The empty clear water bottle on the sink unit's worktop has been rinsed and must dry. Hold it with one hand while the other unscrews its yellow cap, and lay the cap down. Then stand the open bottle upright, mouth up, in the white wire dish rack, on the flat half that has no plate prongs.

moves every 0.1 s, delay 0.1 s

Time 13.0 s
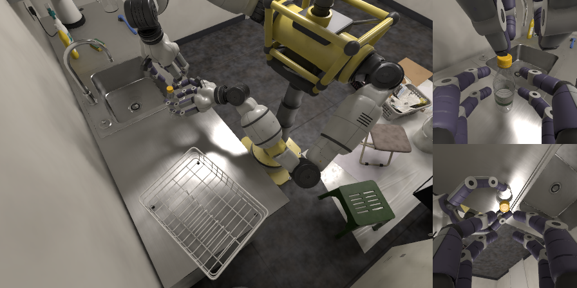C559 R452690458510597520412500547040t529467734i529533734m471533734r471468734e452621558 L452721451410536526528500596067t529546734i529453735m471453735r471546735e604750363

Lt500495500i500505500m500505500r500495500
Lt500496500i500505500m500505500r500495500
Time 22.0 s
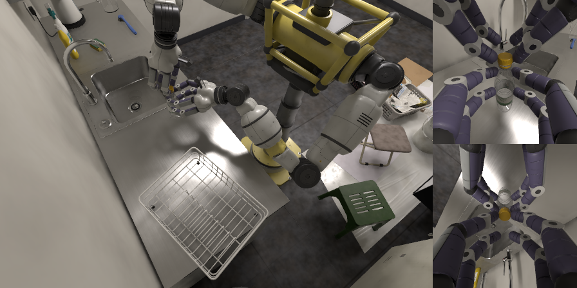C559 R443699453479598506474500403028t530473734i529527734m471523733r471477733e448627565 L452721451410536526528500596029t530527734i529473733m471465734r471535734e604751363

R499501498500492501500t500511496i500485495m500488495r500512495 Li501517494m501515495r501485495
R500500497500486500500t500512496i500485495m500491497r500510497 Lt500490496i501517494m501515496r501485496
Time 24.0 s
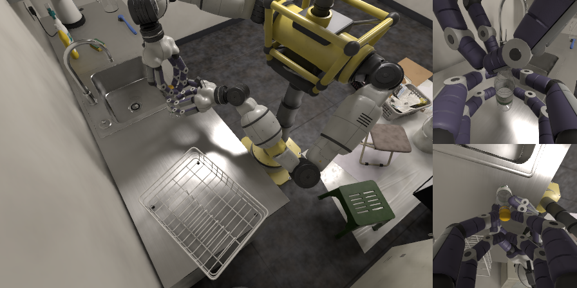C559 R454697447517597485564501577026t530475734i529526734m471512729r471488729e441649573 L452721451410535526527500596030t530527733i529472734m471465734r471535734e604751363

R501491501 Li501516495m501513496r501487496
R500495500 Li501516495m501513496r501487496
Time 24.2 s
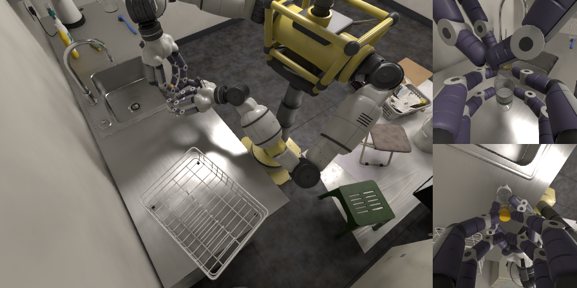C559 R455695447518597487558500581026t530475734i529526734m471512729r471488729e441649571 L452720451410536526528500596030t530527734i529472734m471465734r471535734e604751363

R500498501 Li501516494m501513496r501486496
Li501516494m501513496r501486496
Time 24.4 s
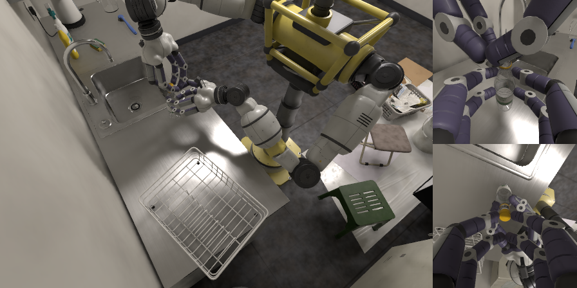C559 R455694447518597487559500581026t530475734i529526734m471512729r471488729e441648571 L452720451410536526528500596030t530527734i529472734m471465734r471535734e604751363

R500500500 Li501516494m501513496r501487496
Li501516495m501513496r501487496
R500499500 Li501516495m501513496r501486496
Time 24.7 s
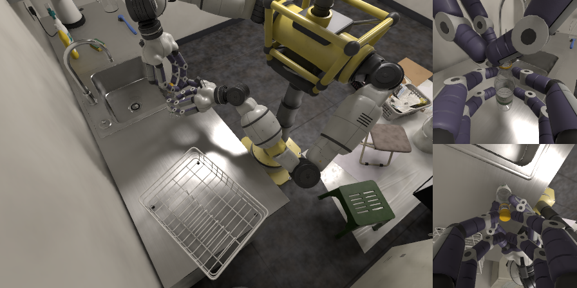C559 R455694447518597487559500581026t530475734i529526734m471512729r471488729e441648571 L452720451410536526528500596030t530527734i529472733m471465734r471535734e604751363

R500498500 Li501516495m501513496r501486496
R500496500 Li501516495m501513496r501487496
R500494500 Li501516494m501513496r501487496
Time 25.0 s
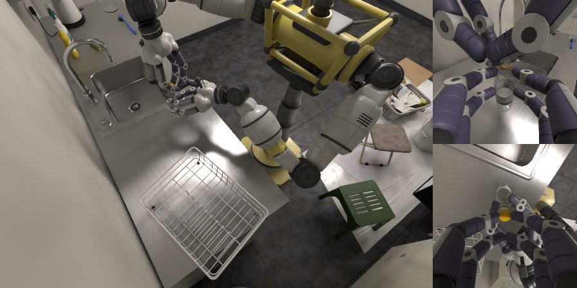C559 R455694447518597487559500581026t530475734i529526734m471512729r471488729e441648570 L452720451410536526528500596030t530527734i529472734m471465734r471535734e604751363

R499490499 Li501516494m501513496r501487496
R498488499 Li501516494m501513496r501486496
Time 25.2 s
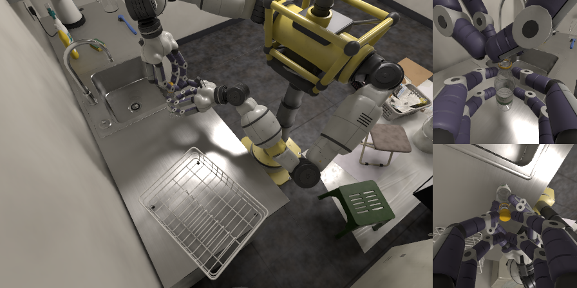C559 R455692447518597487559500581026t530475734i529526734m471512729r471488729e441647570 L452720451410536526528500596030t530527734i529472733m471465734r471535734e604751363

R497486499 Li501516495m501513496r501486496
R496484499 L500500500i501516495m501513496r501487496
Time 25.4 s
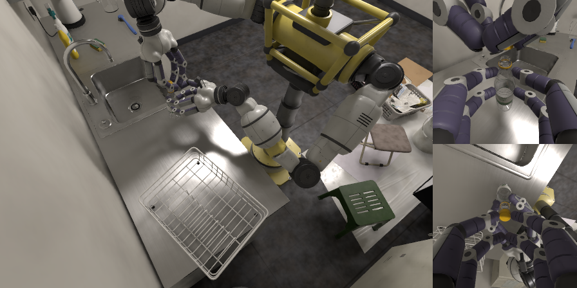C559 R454689447518597487559500581026t530475734i529526734m471512729r471488729e442646569 L452720451410536526528500596030t530527734i529472733m471465734r471535734e604751363

R491482497500501500500e503489496 L501496499i501516495m501513496r501487496
R487483495500502500500 L502491497i501516495m501513496r501487496
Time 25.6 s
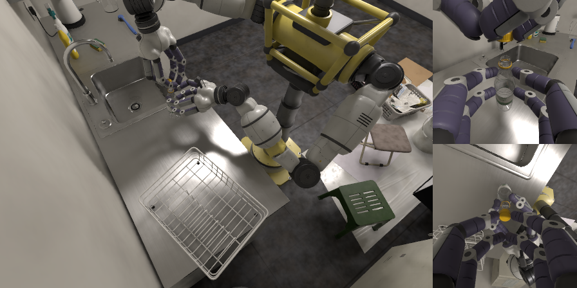C559 R453686447519597487559500581026t530475734i529526734m471512729r471488729e442644568 L452720451410536526527500596030t530527734i529472734m471465734r471535734e604750363

R482490494500503501500 L507485493i501516495m501513496r501487496
R480500492500504501500 L512482487i501516494m501513496r501487496
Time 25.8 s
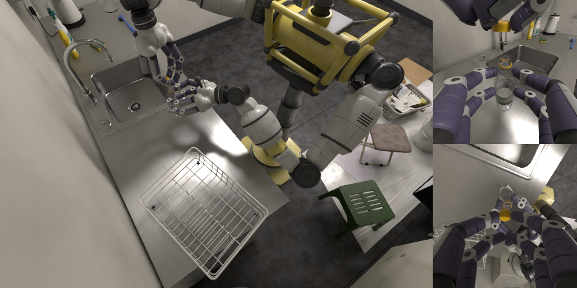C559 R450682446519597487560499580026t530475734i529526734m471512729r471488729e443643566 L453718450410535526528500596030t530527734i529472734m471465734r471535734e604749362

R481511492500504501500 L518479479i501516494m501513496r501487496
R483518492500504501500 L524477472i501516494m501513496r501487496
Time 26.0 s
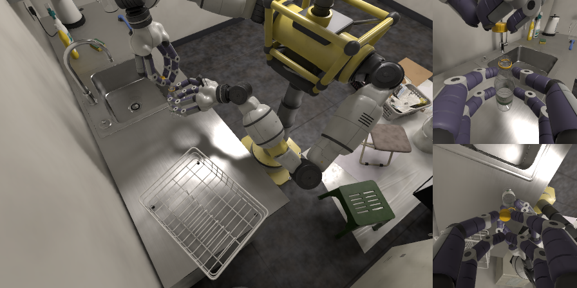C559 R446683444518597486563499578026t530475734i529526734m471512729r471488729e443643565 L456714447410535525527500596030t530527734i529472734m471465734r471535734e606747358

R486522494500505501500 L529476465500501499500i501516495m501513496r501487496
R488523494499505501500e498508503 L532476460501502499500i501516495m501513496r501487496
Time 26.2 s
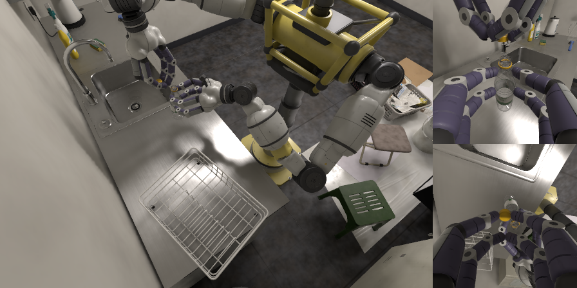C559 R442687443518597486565499576026t530475734i529526734m471512729r471488729e442646564 L461709441410535525527501596030t530528734i529472733m471465734r471535734e611744352

R490524495499505501500e498508505 L532476457501503500500i501515495m501513496r501487496
R492525496500505500500e498508504 L532478455501504499500i501516495m501513496r501487496
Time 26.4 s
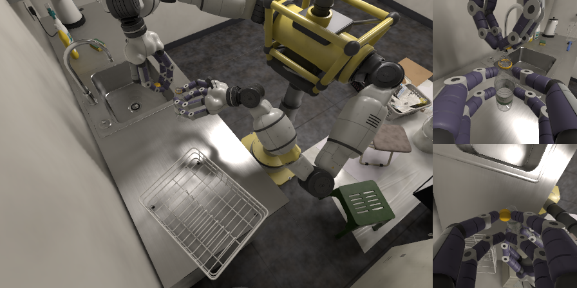C559 R440692441517597485567500574026t530475734i529526734m471512729r471488729e442647565 L468704432410536527529500596030t530528734i529472734m471465734r471535734e618741344

R494525496500505500500 L531479454500505499500i501516495m501513496r501487496
R494526496500505500500 L531480452500506499500i501516495m501513496r501487496
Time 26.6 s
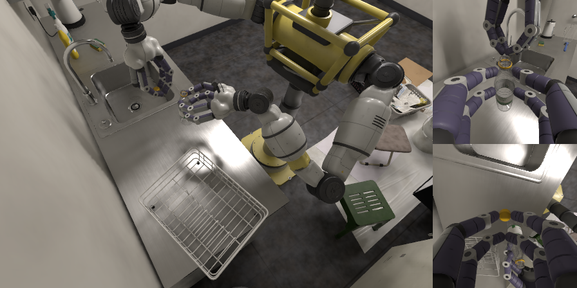C559 R438697441516597485570499571026t530475734i529526734m471512729r471488729e441649566 L474700423411536529531499595030t530528734i529472734m471465734r471535734e626737336

R495525496499505501500 L530481452501506499500i501516494m501513496r501487496e544483471
R495526497500505501500 L529481450501506499500i501516494m501513496r501487496
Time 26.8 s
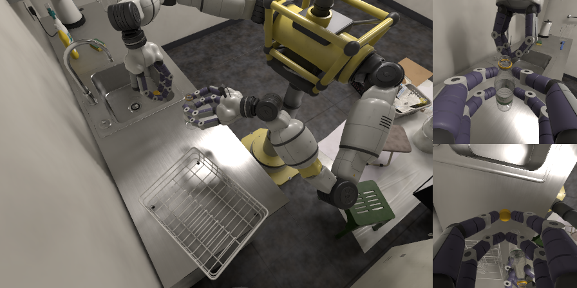C559 R437703440516597484573499569026t530475734i529526734m471512729r471488729e441652566 L481696413413536533535499594030t530528734i529472734m471465734r471535734e636733330

R496526498500505500500 L528482450501506499500i501516495m501513497r501487496
R497525497500504500500 L527482449501506499500i501515495m501513496r501487496
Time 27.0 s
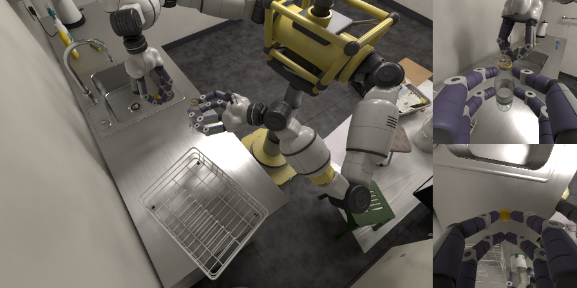C559 R436708439514598484575500566026t530475734i529526734m471512729r471488729e440654567 L487692403414536537539498592030t530528734i529472734m471465734r471535734e645730325

R497526498500504500500e498510503 L526483448501506499500i501515495m501513496r501487496
R497525498500505500500e499507505 L524484449501505499500i501516495m501513496r501487496
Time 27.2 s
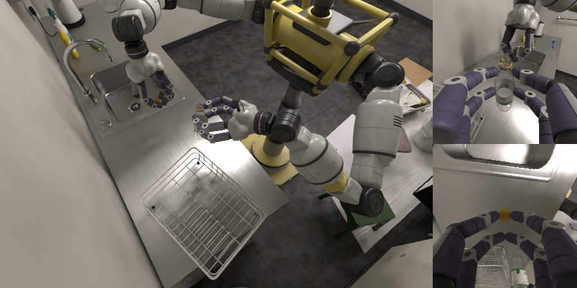C559 R435714438514598483577500564026t530475734i529526734m471512729r471488729e440657567 L493688393416536541543498590030t529528734i529472734m471465734r471535734e653727321

R497526498499505500500 L523484447501505499500i501516495m501513496r501487496
R498526498499504500500 L522486447501505499500i501516495m501513496r501487496
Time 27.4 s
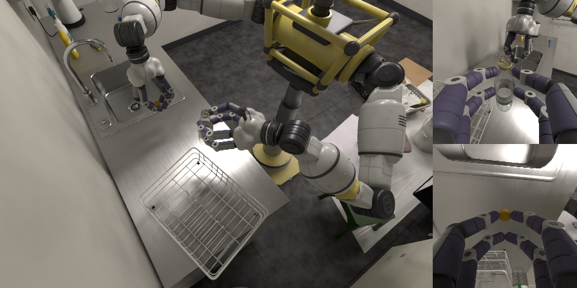C559 R435719438513598483580500561026t530475734i529526734m471512729r471488729e439659568 L498685382418536545547497588030t529528734i529472734m471465734r471535734e659725319

R498525498500504500500 L521486445501505499500i501516494m501513496r501487496
R499525498500504500500 L521488445501505499500i501516494m501513496r501487496
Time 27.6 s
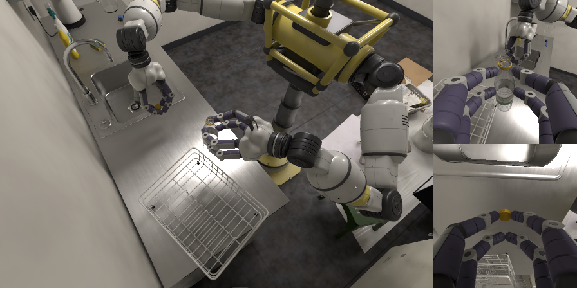C559 R434725437513597482581500558026t530475734i529526734m471512729r471488729e439661568 L503682371420536548550496586030t529528734i529472734m471465734r471535734e663723318

R499525499500503500500 L520489444501505499500i501516494m501513496r501487496
R499525500500502500500e499507504 L518491443501505499500i501515495m501513496r501487496
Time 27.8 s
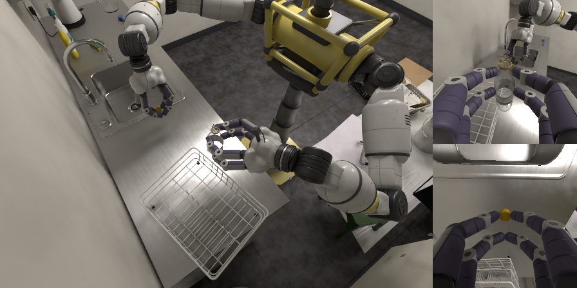C559 R434730437513598482583500556026t530475734i529526734m471512729r471488729e439664568 L507679360423536552554495584030t529528734i529472734m471465734r471535734e666721317

R499522499 L516493444501505499500i501515495m501513496r501487496
R500520500 L516495443501504500500i501515495m501513496r501487496
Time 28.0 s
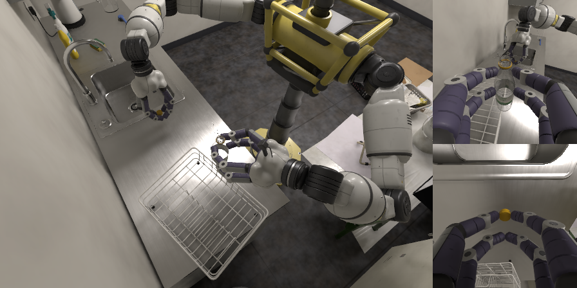C559 R434735437512598482584500555026t530475734i529526734m471512729r471488729e439665569 L511678349425536556558494582030t529528734i529472734m471465734r471535734e666719316

R500519500 L516499443500503499500i501515495m501513496r501487496
R499517500 L514503445500502499500t499489496i501515495m501513496r501487496
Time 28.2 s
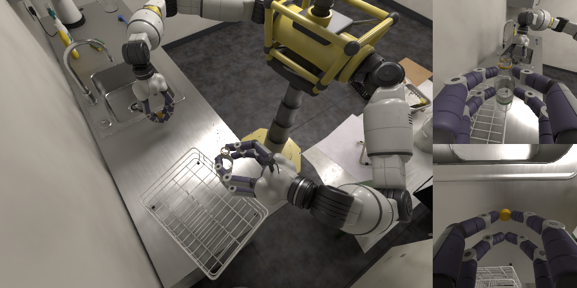C559 R434738437512598482584500555026t530475734i529526734m471512729r471488729e438666569 L514677340427535558560494580030t529528734i529472734m471465734r471535734e666718316

R500515500 L514506449i501515495m501513496r501487496
R500513500 L513510455i501515495m501513496r501487496
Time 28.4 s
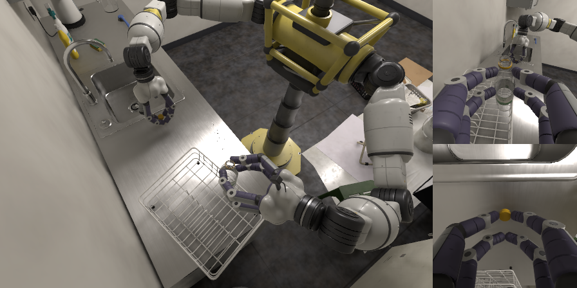C559 R434742437512598482584500555026t530475734i529526734m471512729r471488729e438668569 L517677328428535560562493578030t529528734i529472734m471465734r471535734e666716315

R500511500 L512511460i501515495m501513496r501487496
R500509500 L510512468499499499500t500489496i501516494m501513496r501487496
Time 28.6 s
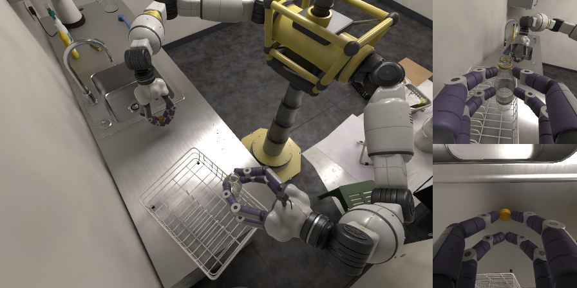C559 R434746437512598482584500555026t530475734i529526734m471512729r471488729e438670569 L521680316428535560562493578030t529528734i529472734m471464734r471535734e666715315

R500509500 L508513475i501516495m501513496r501487496
R500507500 L507512481i501516495m501513497r501487497
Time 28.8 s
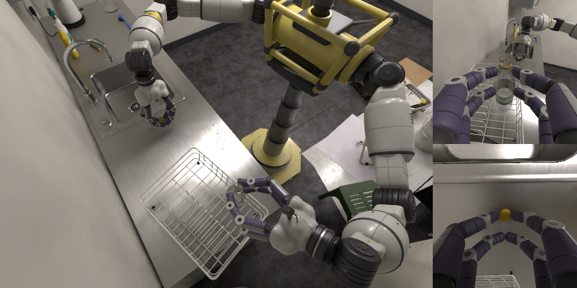C559 R434747437512598482584500555026t530475734i529526734m471512729r471488729e438671569 L523682310429535560562493578030t529528734i529472734m471464734r471535734e667715314

R500505500 L506509487i501516495m501513497r501487497
L504506492i501516495m501513497r501487497
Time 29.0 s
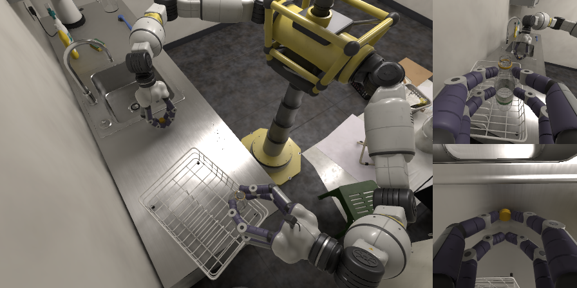C559 R434749437512598482584500555026t530475734i529526734m471512729r471488729e438672569 L524684307428535560562493578030t530528734i529472734m471464734r471535734e667715314

R500501501 L501503496i501516495m501513496r501487496
L500502498i501516495m501513496r501487496
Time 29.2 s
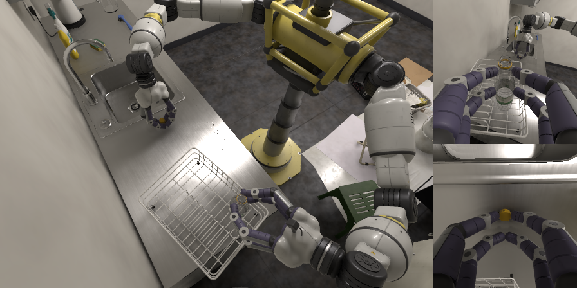C559 R434749437512598482584500555026t530475734i529526734m471512729r471488729e438672569 L525685305428536560562493578030t530528734i529472734m471464734r471535734e668715314

R500500500 Li501516495m501513496r501487496
Li501516495m501513496r501487496
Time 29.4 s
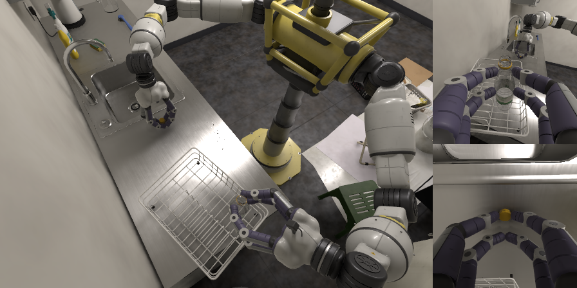C559 R434749437512598482584500555026t530475734i529526734m471512729r471488729e438672569 L525686305428536560562493578030t530527734i529472734m471464734r471535734e668715314

Rt500509497 Li501516495m501513496r501487496
Rt500504499i500493498m500499500r500501500 L500505500i501516495m501513496r501487496
Rt500499500i500501500m500501500r500499500 L500512501i501516494m501513496r501487496
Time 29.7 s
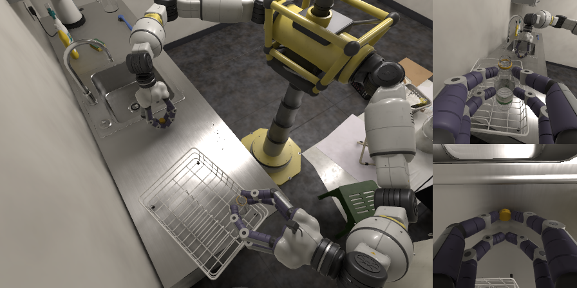C559 R434749437512598482584500555026t530475734i529526734m471512729r471488729e438672569 L525686305428536560562493578030t530527734i529472734m471464734r471535734e668715314

R500494500t500498500i500503500m500503500r500497500e500495500 L501523500i501516494m501513496r501487496
R500486500t500496500i500504500m500505500r500495500e500490501 L501531500i501516495m501513496r501487496e507517505
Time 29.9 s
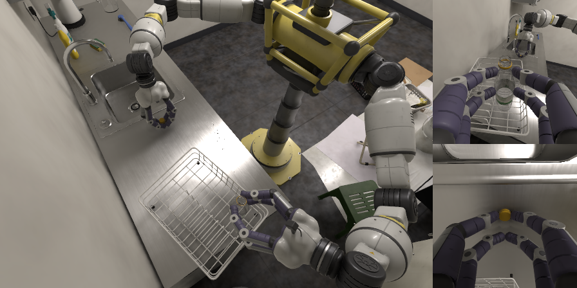C559 R434749437512598482584500555029t530473734i529528734m471512729r471488729e438671569 L525689305428536559562493579030t530527734i529472734m471464734r471535734e669717315

R502477500500501504500t500491500i500508500m500514502r500485502 L501535500499500500500i501516495m501513496r501487496
R504473500501501508500t500493500m500516504r500484504 L500536501i501516495m501513496r501487496
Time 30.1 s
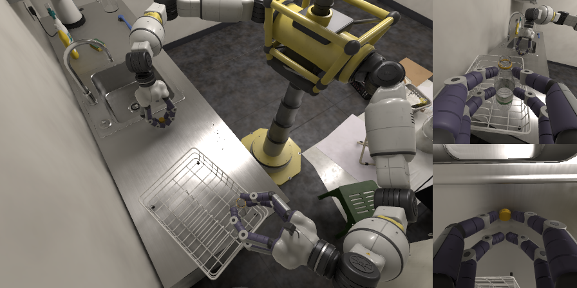C559 R433745437512598481584501555033t530471734i529530734m471516729r471484729e438668570 L525696305428536559562493579030t530527734i529472734m471465734r471535734e671721316

R506468499501500513500i500503501m500514504r500486504 L499529500i501516495m501513496r501487496
R508468500501499516500m500509503r500491503 L501526500i501516495m501513496r501487496
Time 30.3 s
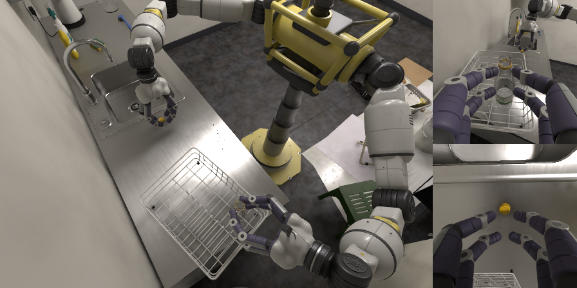C559 R434740437504598482584506554044t530465734i529535734m471527732r471473732e439664570 L525703305428537559561494579030t530527734i529472734m471465734r471535734e672724317

R509471500501500518500m500505502e504472495 L501523500i501516495m501513496r501487496
R507471499502500518500m500503501r500497501e505470491 L500521500i501516495m501513496r501487496
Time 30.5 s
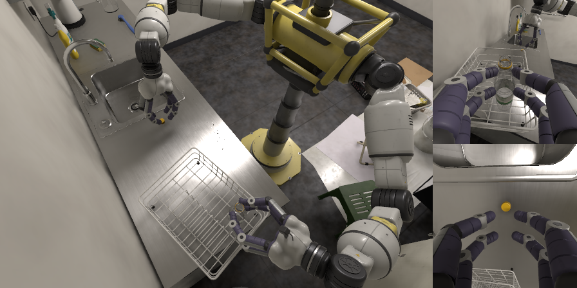C559 R435735437495598482583514554044t530465734i529535735m471531733r471469734e439661570 L525707305428536559562494579030t530527734i529472734m471464734r471535734e673725318

R507473500502500517500 L500515500i501516495m501513496r501487496
R507474500502500515500 L500512500i501516494m501513496r501487496
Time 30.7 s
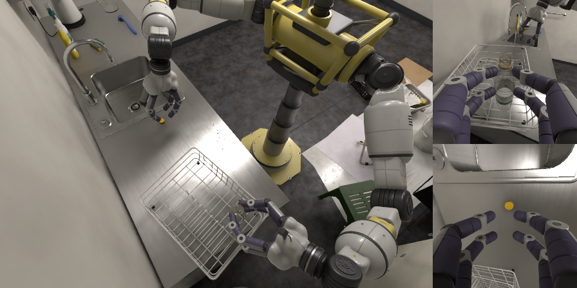C559 R436728437482597483580525554044t530465734i529535735m471533734r471467734e440655569 L525712305428536559562494579030t530527734i529472734m471464734r471535734e674727319

R506480501502500512500m500501500 L500509500i501516494m501513496r501487496
R504487501501500508500 L500505499i501516495m501513496r501487496
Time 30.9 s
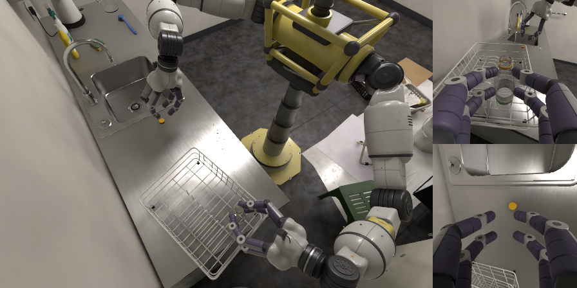C559 R437721437468593483576536554044t530465734i529534735m471534734r471466734e441649566 L525715305428536559562494579030t530527734i529472734m471465734r471535734e674729319

R502495501501500504500r500499500 L500504500i501516495m501513496r501487496
Li501516495m501513496r501487496
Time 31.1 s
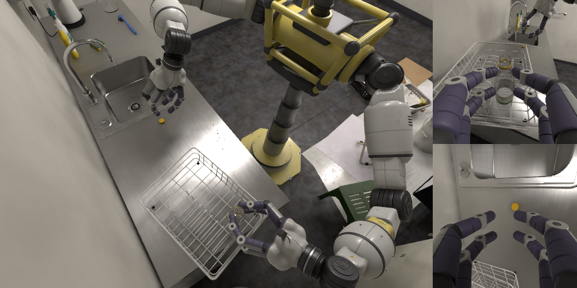C559 R438719437463591484574540554044t530465734i529534735m471535734r471466734e442648566 L525715305428536559561494579030t530527734i529472734m471465734r471535734e674729319

R500500499 Li501516494m501513496r501487496
Li501516495m501513496r501488496
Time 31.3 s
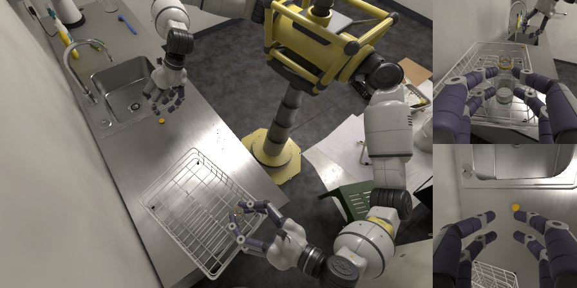C559 R438719437463591484574540554044t530465734i529534735m471535734r471465734e442647565 L525715305428536559561494579030t530527734i529472734m471465734r471535734e675729319

Li501516495m501513496r501487496
Li501516495m502513496r502487496
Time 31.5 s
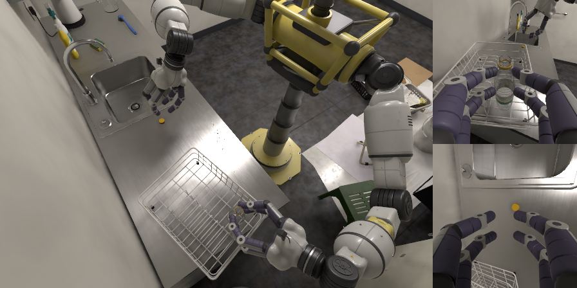C559 R438719437463592485574539555044t530465734i529534735m471535734r471465734e442647565 L525715305428536559561494579030t530527734i529472734m471464734r471535734e675729319

Li501516494m502513496r502487496
Li502516494m502514496r502487496
Li502516494m502514496r502487496
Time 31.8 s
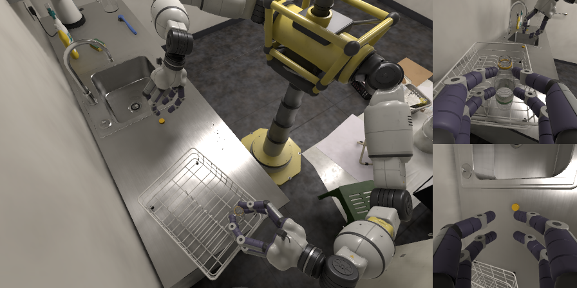C559 R438719437463592485574539555044t530465734i529534735m471535734r471465734e442647565 L525715305428536559561494579031t530527734i529471734m471464734r471535734e675729319

Li502516495m502514496r502487496
Li502516495m502514496r502487496
Li502516495m502514496r502487496
Lt499491497i501513496m501511497r501490497
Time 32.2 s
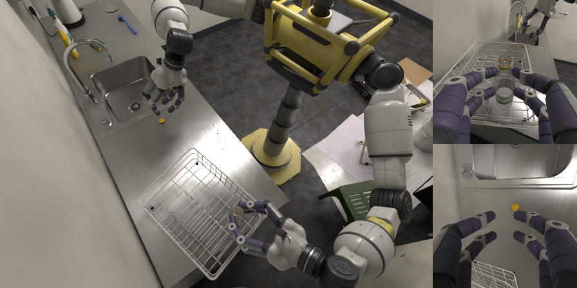C559 R438719437463592485574539555044t530465734i529534735m471535734r471465734e442647565 L525715305428536559561494579031t530527734i529471734m471464734r471535734e675729319

L500502500t500497499i500505499m500504499r500496499
L500501500t500501500i500499500m500499500r500501500
L500500500t500503500i500497500m500497500r500503500
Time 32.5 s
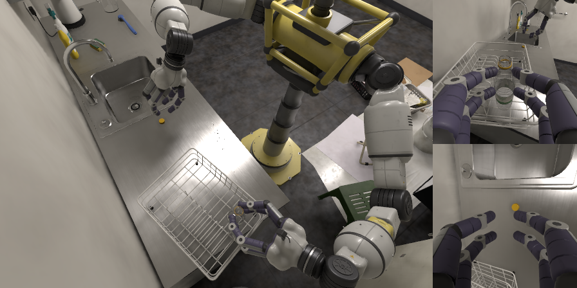C559 R438719437463592485574539555044t530465734i529534735m471535734r471465734e442647565 L525715305428536559561494579033t530528734i529470734m471463734r471536734e674729319

Lt500505500i500496500m500495500r500505500
L504497498t500519500i500482500m500485500r500516500
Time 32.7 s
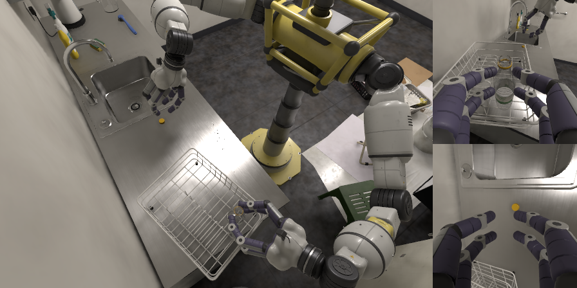C559 R438719437463592485574539555044t530465734i529534735m471535734r471465734e442647565 L525715305428537559561494579038t530531734i529468734m471460734r471538734e674729319

L508494494t500525500i500475500m500480500r500520500
L516487487t500518500i500481500m500488500r500513500
